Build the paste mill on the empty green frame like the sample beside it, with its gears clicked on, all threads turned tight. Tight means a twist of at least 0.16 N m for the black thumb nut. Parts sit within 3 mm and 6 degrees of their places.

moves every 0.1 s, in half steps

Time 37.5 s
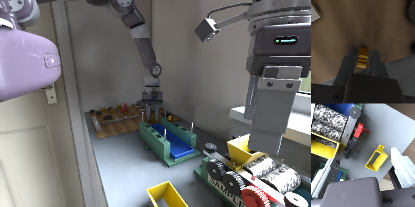C516 R537524300501600500456501410094e500408294 L498569422500600500600500490028e468451406

hold
hold
hold
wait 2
L498486501
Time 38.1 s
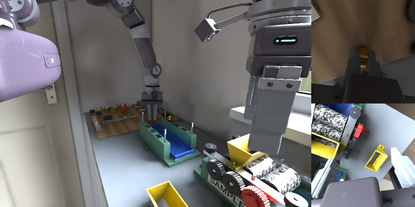C516 R538524300501600500456501410094e500408294 L498569422500600500600500490013e468451406

L498468501
L497444499
L499422498
L501408494
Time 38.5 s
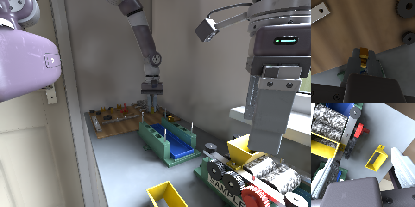C516 R537524300501600500456501410094e500408294 L498555422500600500600500490013e466441404

L506406487498496501500
L517428467498486501500
L530454447500478500500
L541480428500470500500
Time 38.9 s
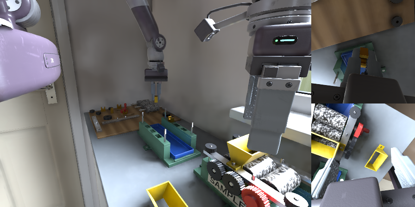C516 R537524301501600500456500410094e500408294 L503542413500600500600500503013e464429398

L544496418500466500500
L548502416500466500500
L548504416499466498500
L545506416499466498500
